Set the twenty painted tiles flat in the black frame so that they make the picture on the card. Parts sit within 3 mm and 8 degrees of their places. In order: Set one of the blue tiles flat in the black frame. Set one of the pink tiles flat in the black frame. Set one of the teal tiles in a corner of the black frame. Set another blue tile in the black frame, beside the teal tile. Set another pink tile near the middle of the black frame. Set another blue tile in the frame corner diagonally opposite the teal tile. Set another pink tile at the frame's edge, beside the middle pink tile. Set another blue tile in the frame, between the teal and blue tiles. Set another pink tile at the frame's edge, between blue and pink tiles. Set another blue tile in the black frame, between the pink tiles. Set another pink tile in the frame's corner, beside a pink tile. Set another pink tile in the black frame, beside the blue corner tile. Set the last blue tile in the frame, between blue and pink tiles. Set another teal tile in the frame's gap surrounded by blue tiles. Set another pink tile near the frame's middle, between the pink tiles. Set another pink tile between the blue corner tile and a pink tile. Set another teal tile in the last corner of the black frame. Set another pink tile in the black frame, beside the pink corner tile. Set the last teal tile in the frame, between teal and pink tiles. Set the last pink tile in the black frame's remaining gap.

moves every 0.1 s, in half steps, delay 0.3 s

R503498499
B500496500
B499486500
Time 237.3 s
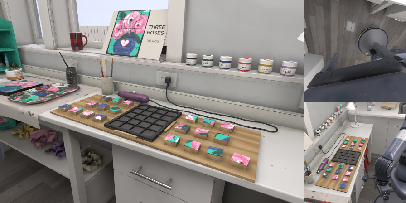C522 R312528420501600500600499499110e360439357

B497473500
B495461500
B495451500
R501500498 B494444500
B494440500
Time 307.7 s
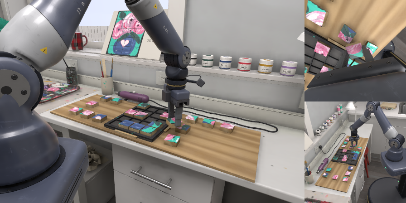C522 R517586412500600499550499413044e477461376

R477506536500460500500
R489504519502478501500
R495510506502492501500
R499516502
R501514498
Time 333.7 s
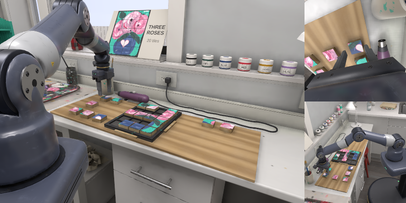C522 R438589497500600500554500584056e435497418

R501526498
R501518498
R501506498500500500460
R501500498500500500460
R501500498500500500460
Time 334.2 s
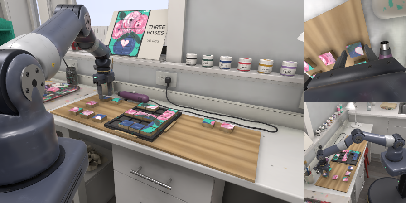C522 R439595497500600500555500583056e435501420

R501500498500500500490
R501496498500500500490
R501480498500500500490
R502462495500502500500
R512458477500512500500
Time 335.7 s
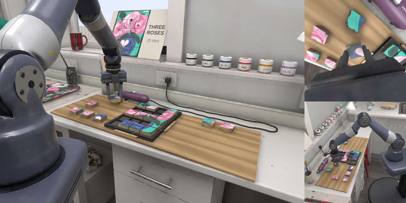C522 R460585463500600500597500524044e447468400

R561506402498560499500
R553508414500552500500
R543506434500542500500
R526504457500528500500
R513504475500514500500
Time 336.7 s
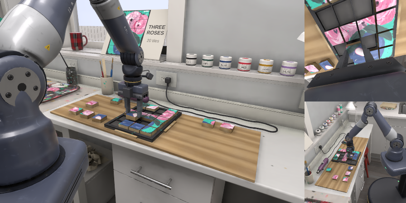C522 R481588428500600500586500449044e460459386

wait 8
R498500499
hold
hold
hold
hold
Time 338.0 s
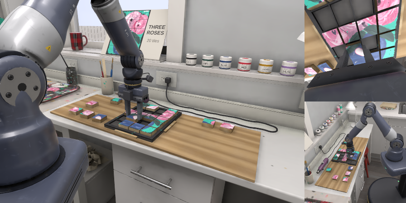C522 R481591428500600500586500449044e460461387

hold
hold
R500500500
R501502503
R502506501
R501510498
R501510498
R500508500
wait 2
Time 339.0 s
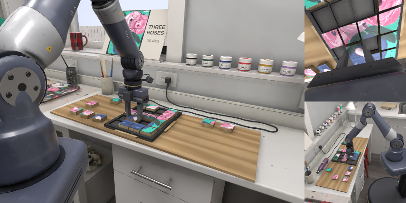C522 R482593428500600500586500449044e461462389

R498500499502500501514
R499500497502500501512
R501500498
hold
R500496500
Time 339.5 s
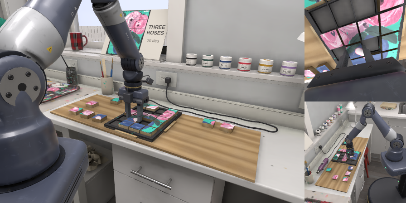C522 R482593429500600500586500449047e461462389

R498484499
R496472500
R477470503500498500500
R456476506500496500500
R428484514500494500500
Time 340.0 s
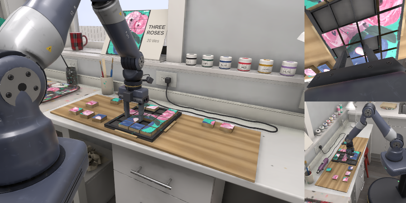C522 R481590429500600500586500449056e460461387

R405492517500492500500
R396498517500492500500
R400502517502492501500
R414506516501492503500
R431508513499494502500
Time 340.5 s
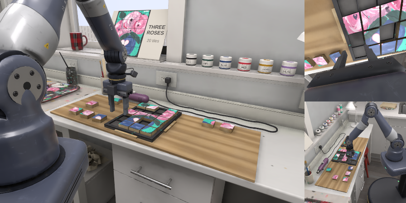C522 R461587433501600500589499454056e448457388

R457508507
R477504503
R491500500
hold
hold
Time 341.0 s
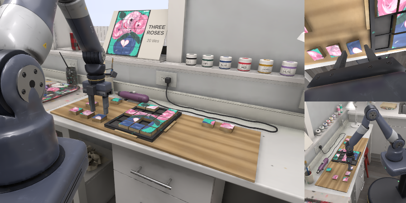C522 R445589436500600500591500458056e439458391

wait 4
R503510499
R504520500
R503522499
R501518498
R501510498
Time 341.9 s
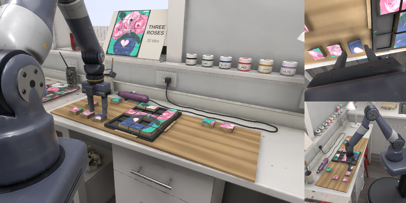C522 R445590436500600500591500458056e439460393

R500506500500500500460
R500502500500500500460
R501500498500500500460
R501498498502500501460
R501494498502500501490
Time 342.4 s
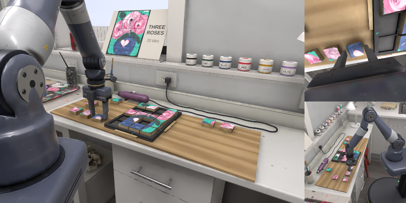C522 R445594436500600500591500458048e439462395

R501478498500500500490
R503464497500502500490
R518460493500516500500
R536466488500536500500
R558476482500558500500
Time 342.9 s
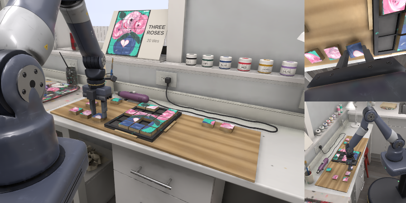C522 R445592436500600500591500458044e439460393

R573486478500574500500
R580492477500580500500
R581496475500582500500
R581498475500580500500
R583500476500582500500
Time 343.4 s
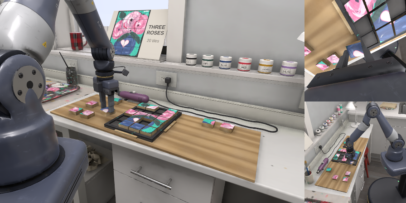C522 R459584432500600501559501420044e448455385

R580504477500582500500
R579508476498578499500
R567508477498568499500
R554506482500556500500
R534506489500536500500
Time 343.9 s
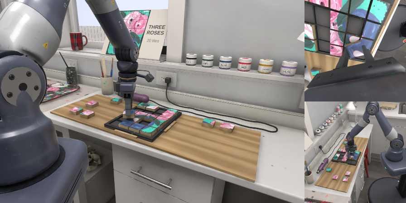C522 R481585425500600501485500401044e460457382

R519504496501518498500
R507508499501508498500
R501514498
R499514497
R500510500
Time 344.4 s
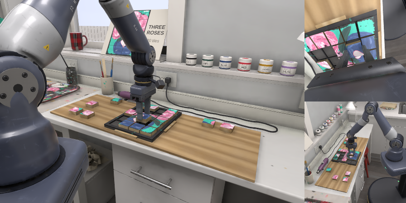C522 R492587422500600500450500414044e465459382

R500504500
hold
hold
hold
hold
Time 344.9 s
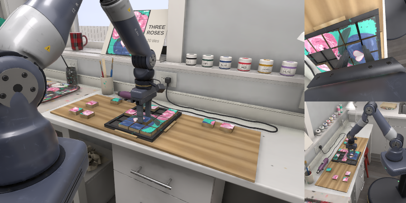C522 R492590422500600500449500414044e466460383

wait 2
R500502500
R500504500
R500506500
R500506500
R500504500
R498502499
hold
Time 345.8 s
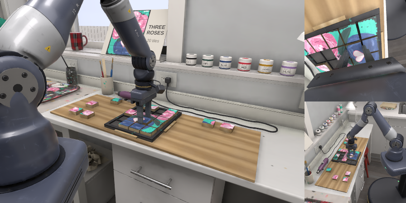C522 R492591422500600500449500414044e466461384

hold
hold
R501500498500500500514
R501500498500500500512
hold
hold
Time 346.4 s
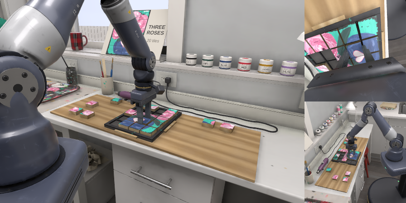C522 R492591422500600500449500414044e466461384

R498494499
R498484499
R514478498
R538480497
R568486495500502500500
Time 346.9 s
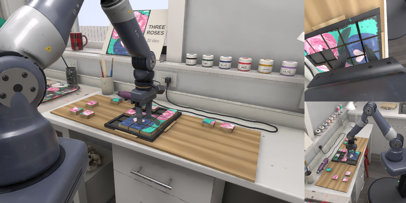C522 R492590422500600500449500414056e466460384

R595492494500504500500
R611494492500504500500
R615496492500504500500
R615498492500504500500
R613500493501504498500
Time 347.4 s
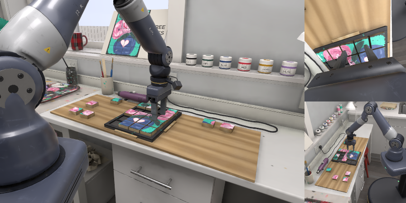C522 R509587421500600500448500415056e472462381

R614500494501504498500
R615502492498504499500
R613504491498504499500
R613504493501504498500
R604506494501504498500
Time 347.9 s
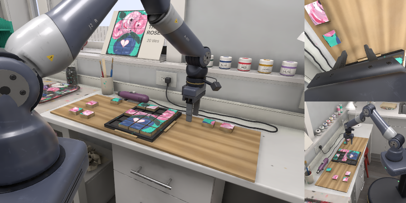C522 R545587419499600500444499417056e492476378

R590506494501504498500
R565504496
R536502498
R516500498
hold
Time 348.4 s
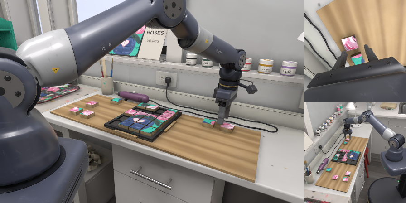C522 R569589417499600500441499419056e503492377

hold
hold
hold
hold
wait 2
R497496501
